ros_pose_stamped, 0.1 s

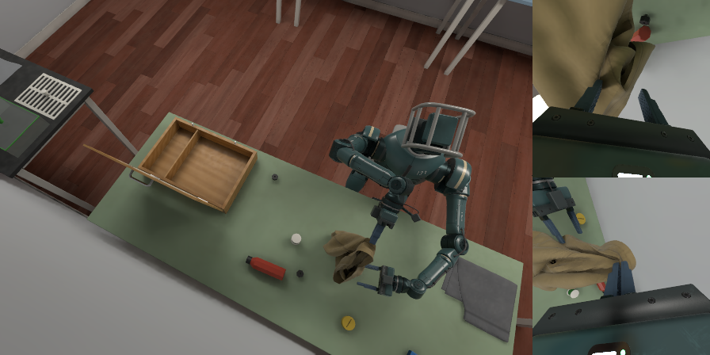R 578 -92 1261, 82 0 -57, 57 0 82, 2. L 651 -31 1005, 17 -97 -17, 99 17 -1, 65. Base. Camera 906 -329 2235, -36 -19 -91, -44 90 -1
right_pose: {position: {x: 0.5777, y: -0.0924, z: 1.2613}, orientation: {x: 0.625, y: 0.627, z: 0.328, w: 0.329}}
right_gripper: {position: 0.0025}
left_pose: {position: {x: 0.6512, y: -0.0313, z: 1.0047}, orientation: {x: 0.489, y: 0.586, z: -0.418, w: 0.492}}
left_gripper: {position: 0.0647}
base: {forward: 0.0000, left: 0.0000, turn_left: 0.000}

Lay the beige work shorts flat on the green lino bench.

right_pose: {position: {x: 0.5773, y: -0.0923, z: 1.2621}, orientation: {x: 0.624, y: 0.627, z: 0.329, w: 0.330}}
right_gripper: {position: 0.0000}
left_pose: {position: {x: 0.6522, y: -0.0382, z: 1.0037}, orientation: {x: 0.489, y: 0.586, z: -0.418, w: 0.493}}
